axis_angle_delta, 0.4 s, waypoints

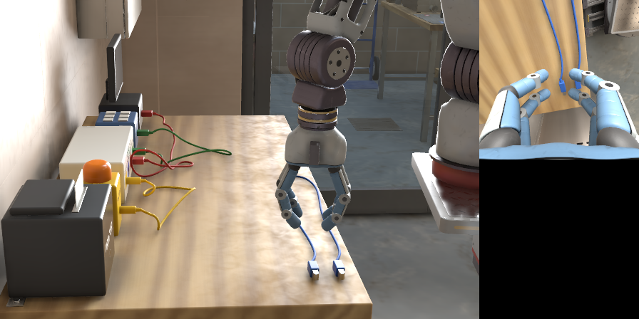R 601 263 79, 0 0 -100, -100 7 0, 31, tips 18 -24 146, 18 24 146, -18 23 147, -18 -24 147. Base. Camera 635 1332 536, 7 -94 -32, -100 -8 1

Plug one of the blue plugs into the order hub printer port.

position: -3.9 1.5 -1.4; rotation: 0.02 -0.02 1.00 11.5; gripper: 3.1; thumb: 0.0 0.0 0.1; index: 0.0 0.0 -0.1; middle: 0.0 0.0 0.0; ring: 0.0 0.0 0.0
base: 0.0 0.0 0.0
